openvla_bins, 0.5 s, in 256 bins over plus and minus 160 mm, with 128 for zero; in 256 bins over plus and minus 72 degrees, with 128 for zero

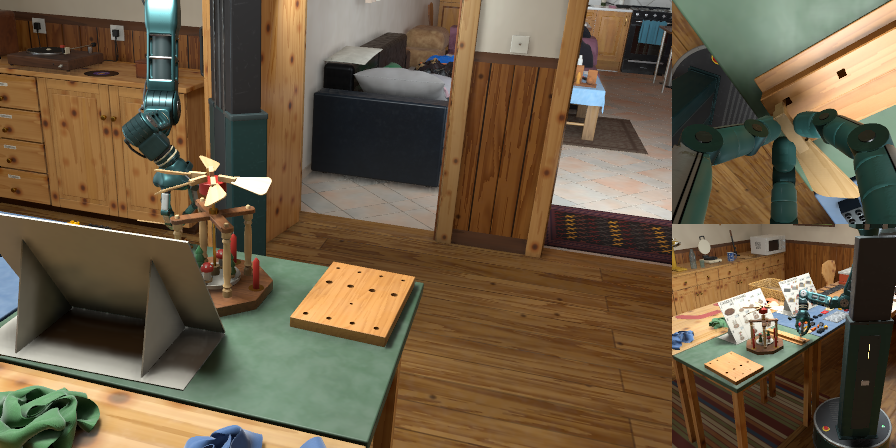R -395 -8 1659, -5 92 38, -97 5 -25, 9, tips 0 -12 151, 15 9 153, -9 5 151. Base. Camera 1502, 5 -92 -38

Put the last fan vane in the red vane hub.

213 121 126 130 102 116 0 128 128 128 128 128 128 128 128 128 128 128 128
